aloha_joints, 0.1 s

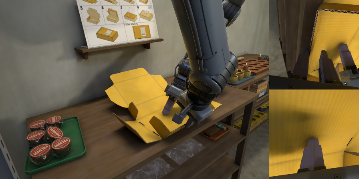R joints 32 1 -99 62 -11 -37 107, 329 150 19, 30 36 -88, -17 93 33, 0. L joints 26 61 -114 105 24 -21 -21, 203 232 61, 38 -38 -84, 84 -24 49, 24. Torso joints 654. Base. Camera 2 729 390, 61 -70 -36, -77 -63 -7
[0.447, 1.066, -1.982, 1.839, 0.416, -0.363, -0.359, 0.25, 0.554, 0.013, -1.728, 1.083, -0.191, -0.653, 1.862, 0.00, 0.654, 0.000, 0.000, 0.000]

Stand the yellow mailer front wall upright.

[0.495, 1.087, -1.959, 1.885, 0.328, -0.398, -0.322, 0.25, 0.545, -0.003, -1.737, 1.043, -0.179, -0.636, 1.858, 0.00, 0.653, 0.000, 0.000, 0.000]
